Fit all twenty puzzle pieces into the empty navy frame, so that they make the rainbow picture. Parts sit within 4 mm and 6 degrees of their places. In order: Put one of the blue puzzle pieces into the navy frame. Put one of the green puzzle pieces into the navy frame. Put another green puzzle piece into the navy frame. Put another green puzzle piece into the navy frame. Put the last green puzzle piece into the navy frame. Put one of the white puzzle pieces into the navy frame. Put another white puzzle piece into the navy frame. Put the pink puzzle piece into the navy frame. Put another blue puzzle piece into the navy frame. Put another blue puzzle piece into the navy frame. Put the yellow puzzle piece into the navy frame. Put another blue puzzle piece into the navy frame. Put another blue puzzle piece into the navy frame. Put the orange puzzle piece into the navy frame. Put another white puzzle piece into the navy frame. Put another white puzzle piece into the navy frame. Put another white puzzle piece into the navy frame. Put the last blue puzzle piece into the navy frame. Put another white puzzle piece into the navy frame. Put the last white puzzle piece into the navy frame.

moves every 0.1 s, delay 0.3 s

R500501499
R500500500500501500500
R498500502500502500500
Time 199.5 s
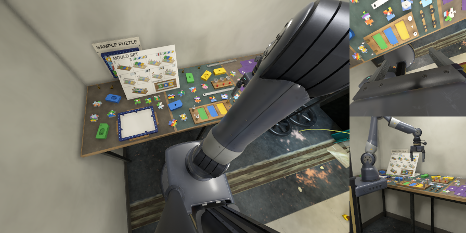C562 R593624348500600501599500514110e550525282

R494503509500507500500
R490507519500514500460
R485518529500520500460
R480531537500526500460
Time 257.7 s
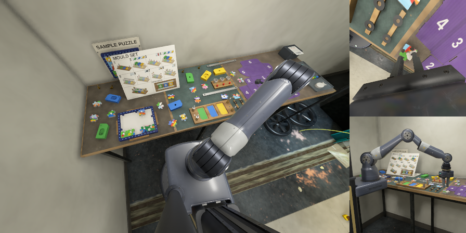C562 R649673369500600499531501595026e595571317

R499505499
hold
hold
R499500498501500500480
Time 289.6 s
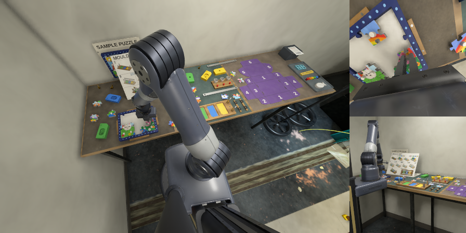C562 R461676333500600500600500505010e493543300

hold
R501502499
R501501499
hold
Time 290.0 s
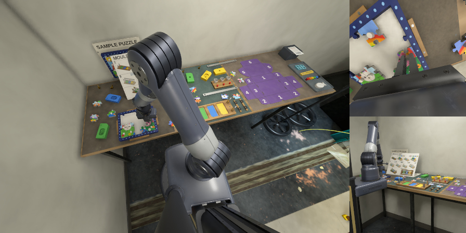C562 R461678333500600500600500505010e492544302

hold
R501501499500501500515
hold
R501501499500500500500
hold
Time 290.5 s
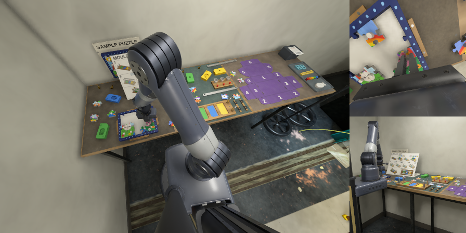C562 R461678333500600500600500505010e492544302

hold
hold
R501495499
R501488499
R503477499
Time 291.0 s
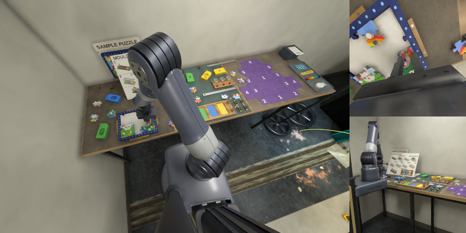C562 R461678333500600500600500505025e492544302

R507467501
R516462504500499500500
R526464507500498500500
R537474511500497500500
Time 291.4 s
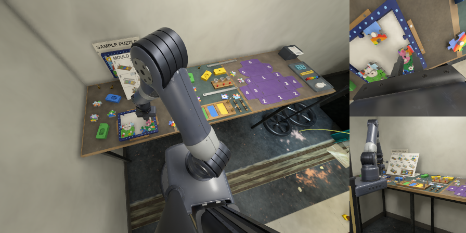C562 R461671333500600500600500505025e495541299

R546484514500497500500
R550493516500497500500
R550499516500496499500
R551501515500496499500
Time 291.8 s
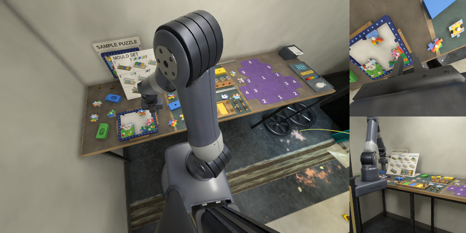C562 R474657338500600500600500508025e508532293

R551501516500496500500
R552501516500497500500
R551501516500497499500
R551501516501496499500
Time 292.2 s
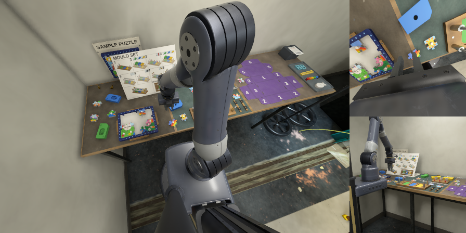C562 R496656345500600500599500514025e519530294

R551502517501496500500
R551501517500497500500
R551501517500497499500
R551501516500496499500
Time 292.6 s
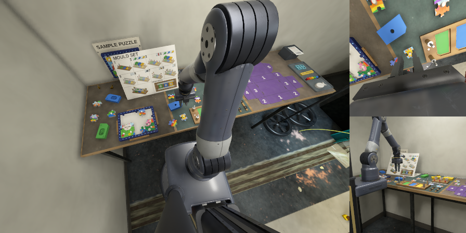C562 R518656352500600500598500519025e528529297

R551501517500496499500
R551501517500497500500
R550501517500497500500
R551502517500496499500
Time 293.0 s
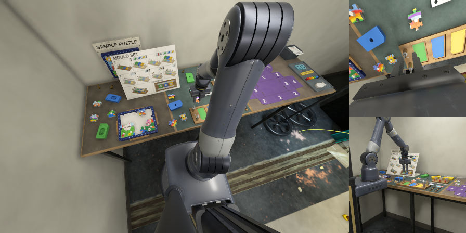C562 R540656360500600500597500525025e537531301

R551501516501496499500
R551501516501496500500
R550501516500497500500
R550501516500497499500
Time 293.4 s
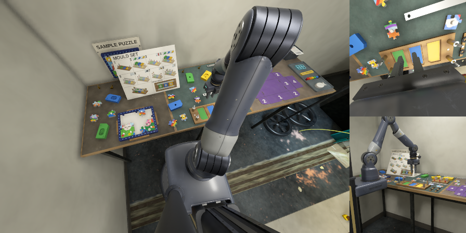C562 R562656368500600500595500530025e547535307

R550500516500496499500
R550500516500496500500
R549501516500497500500
R550501516501497499500
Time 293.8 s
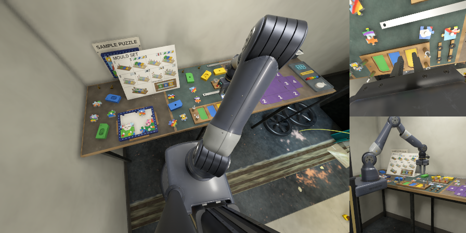C562 R585656375500600500594500535025e557540312

R547501515501497499500
R539506512500497500500
R529514509500498500500
R518528505
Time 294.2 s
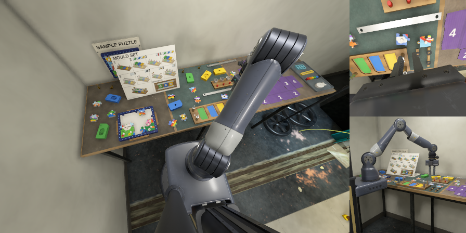C562 R607656383500600500592500540025e569549318

R508537502501499499500
R502531500
R500518499
R500508498
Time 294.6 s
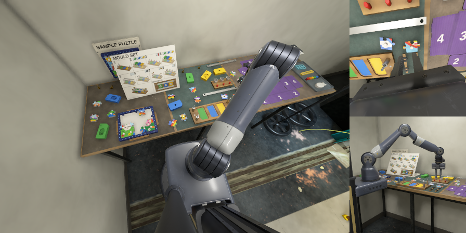C562 R618665387499600500591501542025e577559323

R499503498
hold
hold
hold
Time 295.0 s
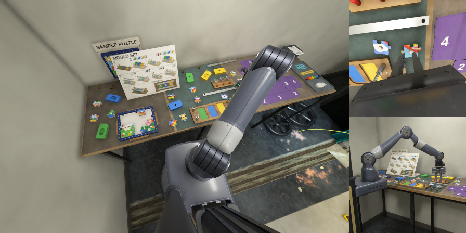C562 R619672387500600500590500543025e579564325

hold
hold
R498500498
hold
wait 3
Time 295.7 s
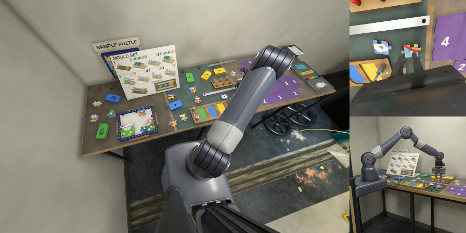C562 R618672387500600500590500543025e579564325

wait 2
R502500499
R505501501
R507504501
R506507501
R503514500
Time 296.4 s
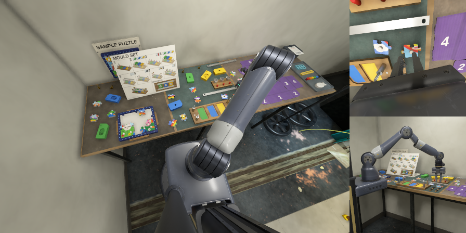C562 R619672387500600500590500543025e579564325

R501519499
R500516499
R499509499500500500500
R499505498
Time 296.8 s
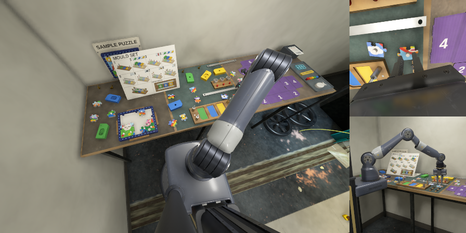C562 R621677388500600500590500543025e581568327

hold
hold
R499500499500500500481
hold
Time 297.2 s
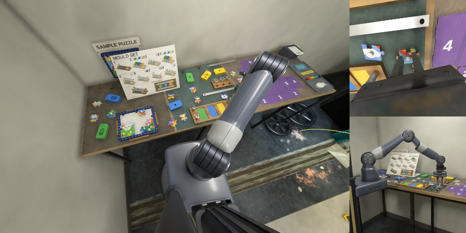C562 R621681388500600500590500543025e582571328

hold
hold
hold
hold
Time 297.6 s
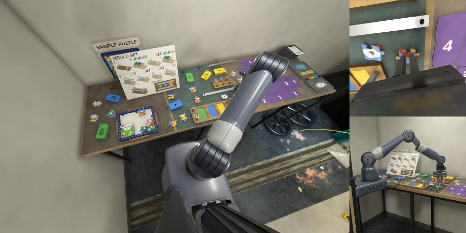C562 R621681388500600500590500543011e582571328

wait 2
R499495498
R499489498
R500479498
R499471498
R497465498
R493466497500501500500
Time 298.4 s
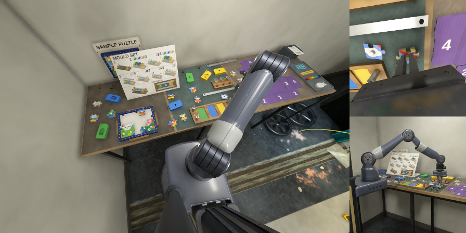C562 R621678388500600500590500543010e581569328

R484466494500504500500
R474467491500506500500
R463476488500508500500
R454487487500510500500
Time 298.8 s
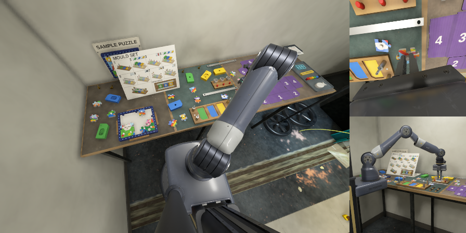C562 R620664387500600500591500542010e578561324

R449494485500511500500
R449498484500511500500
R449500484500511501500
R448501485500511501500
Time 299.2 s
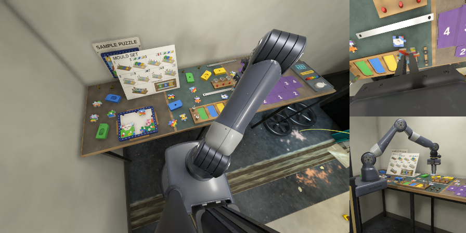C562 R604653383500600500595500531010e568549317

R449501485500511500500
R449501485500511500500
R450500485500511501500
R450500485500511501500
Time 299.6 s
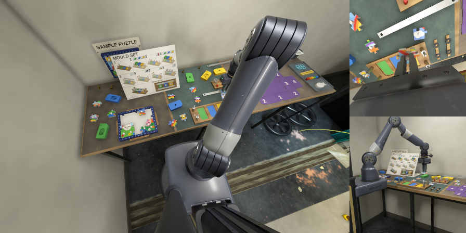C562 R582653377500600500599500514010e557540312

R449500484500511500500
R449500485500511500500
R450501485500511501500
R450501485500511501500
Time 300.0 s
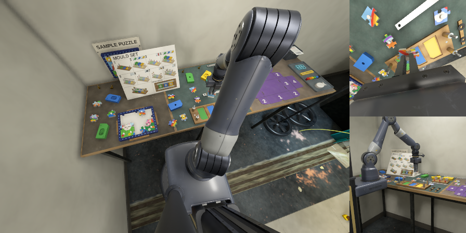C562 R559653371500600500600500497010e546535307

R449500485500511500500
R450500485500511500500
R450500485501511501500
R449500486501512501500
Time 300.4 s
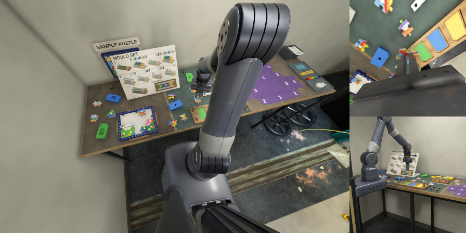C562 R536653365500600500598500480010e536532303

R450501486500512500500
R450501485500511500500
R450500485500511501500
R449500486500511501500
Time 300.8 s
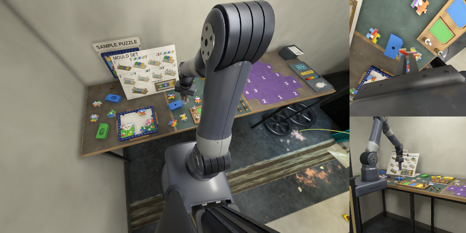C562 R514653359500600500593500464010e527530299

R449501486500511501500
R449501486500512501500
R451500486500512501500
R450500486500511500500
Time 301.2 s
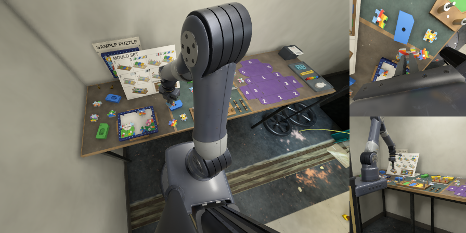C562 R492653353501600500586499449010e518531297

R450500486500511500500
R450501485500511501500
R450500485500511501500
R450500486501511501500
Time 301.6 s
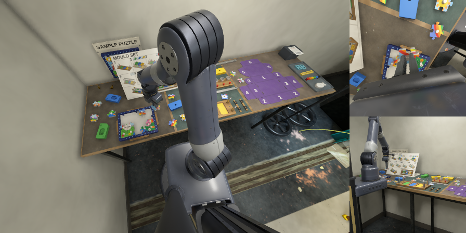C562 R469653347501600500576499435010e508534296

R450500486501512501500
R450501485500512500500
R451504485500511500500
R453508486500510501500
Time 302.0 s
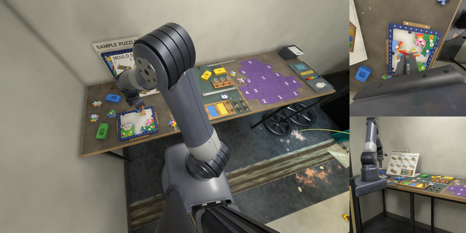C562 R446653341500600500564500423010e496538295

R462519489500509501500
R471529491500507501500
R483534494500504501500
R492532497
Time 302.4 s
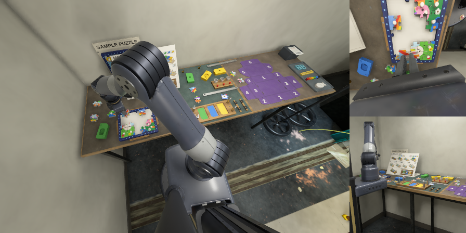C562 R424655335501600500550500413010e484546294

R498523499
R501512499
R502505499
hold
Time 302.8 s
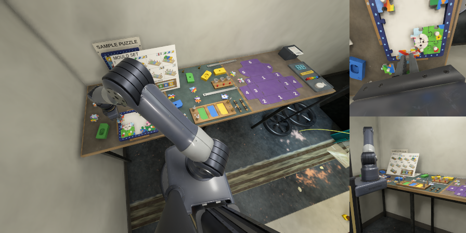C562 R415668332500600500543500410010e474556296

hold
hold
hold
hold
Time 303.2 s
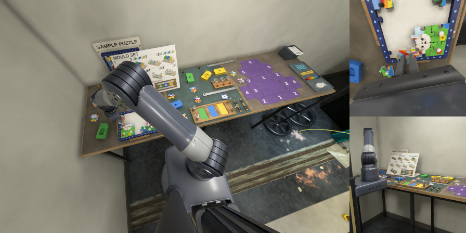C562 R415671332500600500543500410010e473558297

R503499499
hold
R502500499
hold
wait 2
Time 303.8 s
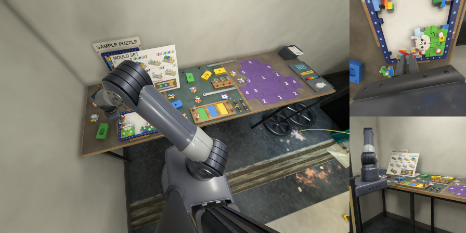C562 R415671332500600500543500410010e473557297

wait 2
R501502498
R501504498500501500500
R502508497
R502510498
R501510498
R501509499
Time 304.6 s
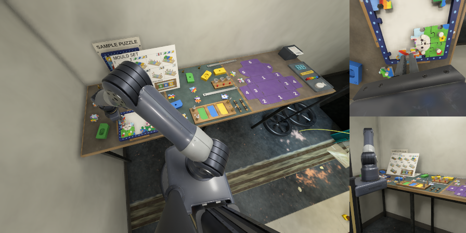C562 R415673332500600500543500410010e473558297

R501508499
R501506499
R501504499
R501502499
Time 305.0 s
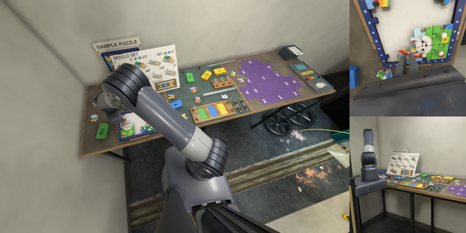C562 R415677332500600499543499410010e472560298

hold
hold
R501500499501500500515
hold
R501500499500500500500
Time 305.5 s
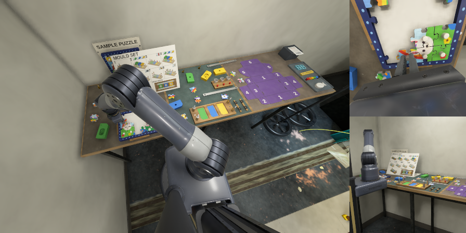C562 R415678332500600500543500410010e471561298

hold
hold
hold
hold
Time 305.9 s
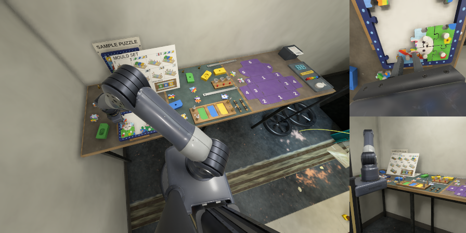C562 R415678332500600500543500410025e471561298

hold
R502497498
R502492498
R503483499500499500500
R507478499500496500500
R517482499500489500500
R528489499500482500500
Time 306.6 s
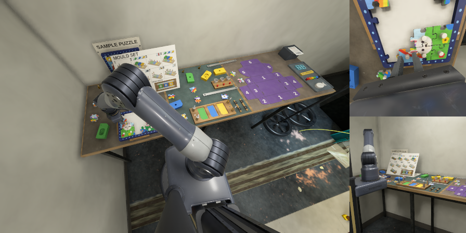C562 R416676332500600500543500410025e472560298

R539495498500475500500
R548499498500469500500
R553500498500466500500
R553500498499465499500
